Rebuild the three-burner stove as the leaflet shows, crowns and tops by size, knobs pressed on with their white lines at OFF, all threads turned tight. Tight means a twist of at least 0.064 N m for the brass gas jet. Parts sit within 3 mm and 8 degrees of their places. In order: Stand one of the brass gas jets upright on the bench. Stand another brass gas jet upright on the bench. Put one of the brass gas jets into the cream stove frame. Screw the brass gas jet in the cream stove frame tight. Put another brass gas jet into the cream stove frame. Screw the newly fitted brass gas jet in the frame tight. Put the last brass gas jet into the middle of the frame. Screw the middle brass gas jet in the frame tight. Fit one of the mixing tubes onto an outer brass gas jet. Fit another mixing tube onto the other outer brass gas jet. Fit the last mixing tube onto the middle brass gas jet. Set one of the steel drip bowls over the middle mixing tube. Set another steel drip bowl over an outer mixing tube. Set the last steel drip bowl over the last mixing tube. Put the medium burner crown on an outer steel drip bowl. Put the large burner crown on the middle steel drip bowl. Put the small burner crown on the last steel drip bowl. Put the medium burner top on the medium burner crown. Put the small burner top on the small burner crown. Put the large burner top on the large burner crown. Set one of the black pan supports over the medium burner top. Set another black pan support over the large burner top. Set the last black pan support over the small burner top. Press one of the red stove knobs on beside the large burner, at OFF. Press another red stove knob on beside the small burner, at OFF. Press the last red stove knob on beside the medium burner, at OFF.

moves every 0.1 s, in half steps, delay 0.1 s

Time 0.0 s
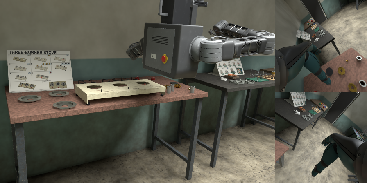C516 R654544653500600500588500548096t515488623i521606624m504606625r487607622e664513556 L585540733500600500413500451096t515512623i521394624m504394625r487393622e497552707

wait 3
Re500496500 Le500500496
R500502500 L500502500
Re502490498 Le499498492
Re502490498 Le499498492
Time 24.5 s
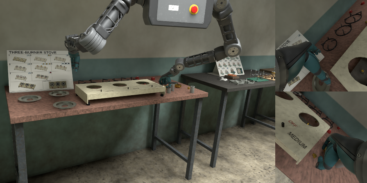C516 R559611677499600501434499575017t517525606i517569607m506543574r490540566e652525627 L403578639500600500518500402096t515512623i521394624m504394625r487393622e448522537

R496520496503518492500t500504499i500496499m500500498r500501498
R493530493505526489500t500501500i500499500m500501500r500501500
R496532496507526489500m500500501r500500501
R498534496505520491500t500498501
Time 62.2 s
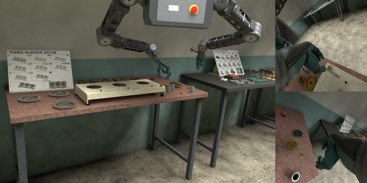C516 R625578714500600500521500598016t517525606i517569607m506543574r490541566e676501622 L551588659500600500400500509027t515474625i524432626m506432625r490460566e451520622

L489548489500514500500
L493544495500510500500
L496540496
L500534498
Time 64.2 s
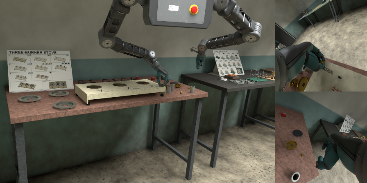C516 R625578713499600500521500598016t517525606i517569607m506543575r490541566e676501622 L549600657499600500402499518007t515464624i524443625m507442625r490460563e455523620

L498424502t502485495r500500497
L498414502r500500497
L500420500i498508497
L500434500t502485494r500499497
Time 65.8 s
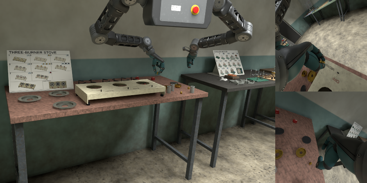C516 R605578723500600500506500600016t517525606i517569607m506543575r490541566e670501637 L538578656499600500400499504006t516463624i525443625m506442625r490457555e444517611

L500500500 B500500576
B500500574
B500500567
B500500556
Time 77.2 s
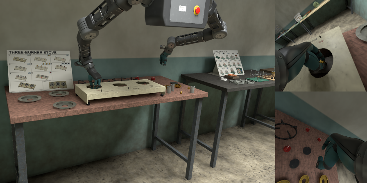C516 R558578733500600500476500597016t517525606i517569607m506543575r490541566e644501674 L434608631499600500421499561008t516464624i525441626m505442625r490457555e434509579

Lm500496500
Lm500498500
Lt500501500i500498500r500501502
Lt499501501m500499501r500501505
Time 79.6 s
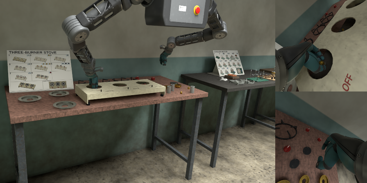C516 R558578733499600500475500597016t517525606i517569607m506543575r490541566e644501674 L434609631500600500502500400019t515470624i524436626m507436626r490459566e429510532

L498500500500426500500
L498500502500410500500
L498500502500396502500e615586499
L500500500500390502500
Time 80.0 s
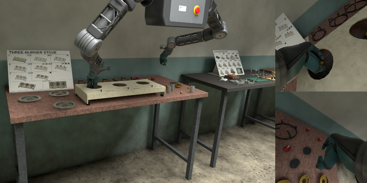C516 R558578733500600500476500597016t517525606i517569607m506543575r490541566e644501674 L434609631500600500554500416019t515470624i524436626m507436626r490459566e445524526

L498498500500388502500
L498500500500388502500e605558570
L502500504500390500500
L500500504498390500500e570530600
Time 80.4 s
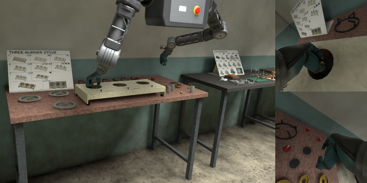C516 R558578733500600500476500597016t517525606i517569607m506543575r490541566e644501674 L433609630500600501597501476019t515470624i524436626m507436626r490459566e468538533

L502500504498404500500e541516594
L504498502498430500500e510504569
L504498500498460500500
L502500498498482500500
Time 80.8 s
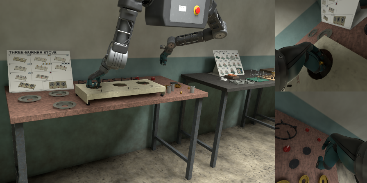C516 R558578734500600500476500597016t517525606i517569607m506543575r490541566e644501674 L434609630499600501594500534019t515470624i524436626m507436626r490459566e477542550

hold
hold
Lt500495500i500506500m500506500
L502500502
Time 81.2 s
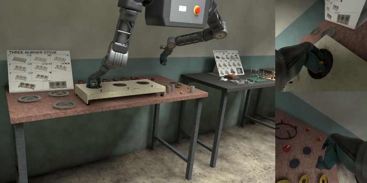C516 R558578733500600500476500597016t517525606i517569607m506543575r490541566e644501674 L434609630499600500592501538019t515470624i524436626m507437626r490459566e477542552

Lt500495500i500506500m500506500
Lt500501500i500506500m500501500
Lt500501500i500506500m500501499
Li500507500
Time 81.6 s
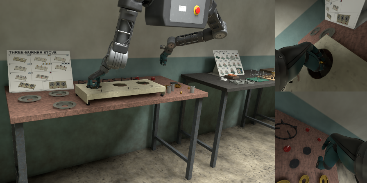C516 R558578733500600500476500597016t517525606i517569607m506543575r490541566e644501674 L434609630499600500592501538011t515468625i524443626m507441626r490459566e477542552

Lt501494498i499503498m500504498
Lt501488497i498504497m499507498r500500497
Lt501487496i498504497m499508497
Lr500500497
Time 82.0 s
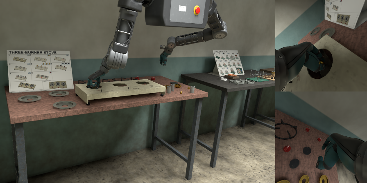C516 R558578733500600500476500597016t517525606i517569607m506543575r490541566e644501674 L434609630499600500592501538008t515466624i524445625m506441626r490459565e477542552

L500500500500508500500t501490497i499506498r500500497e489498489
L498500500500524500500t501490497r500500497
L498500500500550500500
L498500500500580500500t500489497r500500497
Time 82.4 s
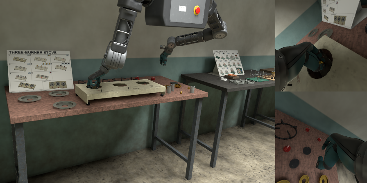C516 R558578733500600500476500597016t517525606i517569607m506543575r490541566e644501674 L434609630499600500596501528007t515466624i524446625m506442625r490459561e475542550

L498500500500600500500t500488496m500507497e429470410
L500500498500608500500t499486496m500508497r500499497
L500500498500610500500t499485495i498506498
L500500498500610500500t499484495r500499498e402436441
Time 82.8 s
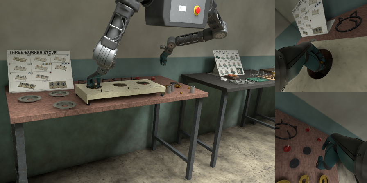C516 R558578733500600500475500597016t517525606i517569607m506543574r490541566e644501674 L434609631499600500592501462006t516466624i524446625m506443626r490459558e463537535

L500500500500610500500m500508496r500499499
L500500500500610498500t499485495
L500500498500600498500
L498500498502584498500
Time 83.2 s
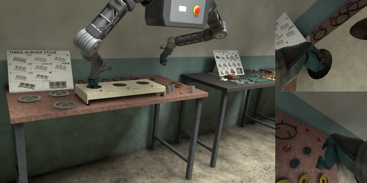C516 R558578733500600500476500597016t517525606i517569607m506543575r490541566e644501674 L434609631499600499541500409006t516465624i523446625m507442626r490458556e444523526

L500502500502570498500
L500502500500562498500
L498500502500554498500e439432560
L498500502500546500500
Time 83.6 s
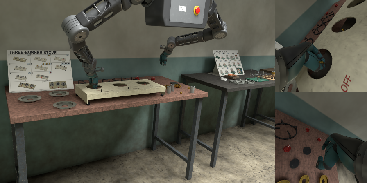C516 R558578733500600500476500597016t517525606i517569607m506543575r490541566e644501674 L434609630499600500494500400006t515465624i523446625m507442625r490458556e429510532

L496500500500538500500t498485495i499505498m499509496r500499499e468456550
L496500502498536500500e486482532
L496500502498536500500
L496500502500536500500e512522501
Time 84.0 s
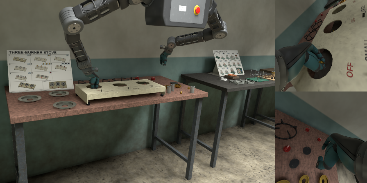C516 R558578733500600500476500597016t517525606i517569607m506543575r490541566e644501674 L434609630499600500468500405007t516465624i523446625m506442625r490457556e422501541

L496500504500536500500
L496500504500540500500e519532504
L496500504500562500500
L496500504500586500500
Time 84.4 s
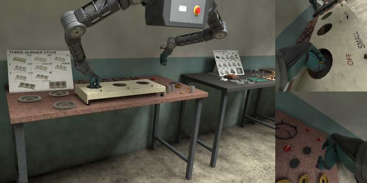C516 R558578733500600500475500597016t517525606i517569607m506543575r490541566e644501674 L434609630499600500444499417007t516465624i523446625m506442625r490457555e424505542

L496500504500604500500t497485495i499505498
L496500504500610500500
L496500504500610500500e519508607
L498500504498610500500
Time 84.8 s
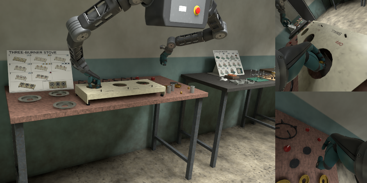C516 R558578733500600500476500597016t517525606i517569607m506543575r490541566e644501674 L434609630499600501404500473006t516465624i524445625m506442625r490457555e427510554

L499500506498610502500t496485495i499505498
L499500506498608502500
L500500504498586502500
L502500504498560500500
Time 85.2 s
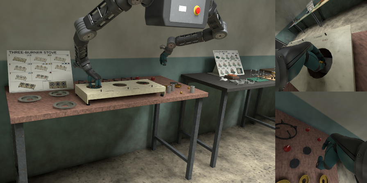C516 R558578733500600500476500597016t517525606i517569607m506543575r490541566e644501674 L434609630500600501410499544006t515464624i524445625m506442626r490457555e432510574

L502500504498532500500
hold
Lt496487495m500511495
hold
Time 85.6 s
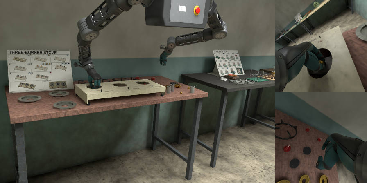C516 R558578733500600500476500597016t517525606i517569607m506543575r490541566e644501674 L434609630500600500421500561006t515464624i524445625m506441626r490457555e435510579

hold
Lt498492497i499503499m499506497
Lt500499500i500501500m499501500
Lt500502500i500498500m500498500
Lt500504500i500496500m500496500
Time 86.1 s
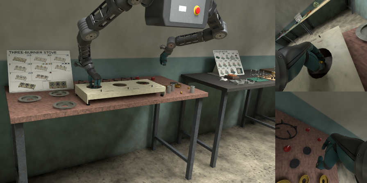C516 R558578733500600500476500597016t517525606i517569607m506543574r490541566e644501674 L434609630500600500421500561008t515465624i524444626m506440626r490457555e435510580

Lt500506500i501491500m500495500r500501502
L502500502t500504500i500492499m500496499r500502506
Li499493499m500498499r500503507
Li499498500r500502507
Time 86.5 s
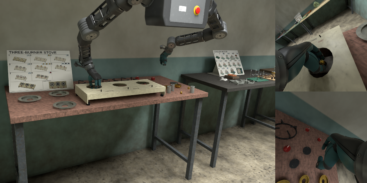C516 R558578733500600500476500597016t517525606i517569607m506543575r490541566e644501674 L434609631500600500421500561020t514471624i524435625m506435625r490459560e435510580

L500500498500494500500i499501501m500501500r500501505
L500500500500478500500e491496489
L500500498500454500500
L498500498500424500500r500500501
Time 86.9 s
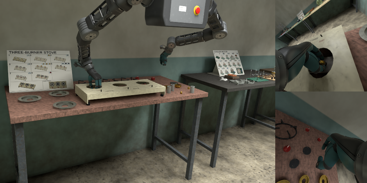C516 R558578733500600500476500597016t517525606i517569607m506543574r490541566e644501674 L434609631499600500415500553020t515471624i523436626m506436625r490460565e434510579

L500500498500402500500
L500500500500392500500e473500405
L500500500502390500500
L500500500502390500500
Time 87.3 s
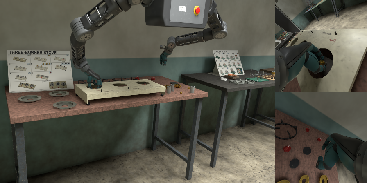C516 R558578733500600500475500597016t517525606i517569607m506543575r490541566e644501674 L434609631499600499401499490020t515471624i523436626m506436625r490460566e430510565

L500500498502390500500e482488401
L502500500502392500500
L500498502502404500500e484474435
L502500502504426500500
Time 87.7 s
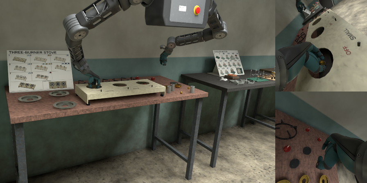C516 R558578733499600500475500597016t517525606i517569607m506543575r490541566e644501674 L434609631499600499434498425020t515471624i523436626m506436625r490460566e426508546

L500498502504446500500e486474482
L500500500502456500500
L500500500500458500500e495488489
L502500500500460500500
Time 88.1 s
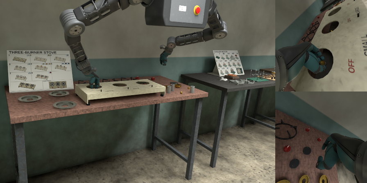C516 R558578733500600500476500597016t517525606i517569607m506543575r490541566e644501674 L433609631499600500466500406020t515471624i523436626m506436625r490460566e423503541

L506500499500460498500
L502498500502458500500
L500500500500448500500
L498502500500440500500
